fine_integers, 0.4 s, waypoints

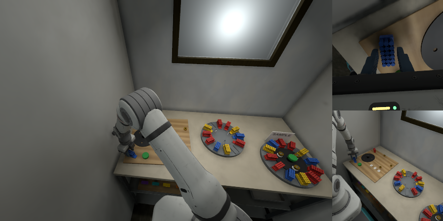R 416 433 49, 0 0 -100, 95 -32 0, 37. Base. Camera 7 159 807, 73 7 -67, 10 -99 0
41565,43348,4928,25479,18354,8,3660,0,0,0

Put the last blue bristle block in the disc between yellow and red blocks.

41568,43298,4374,25481,18355,17,1860,-3,0,0
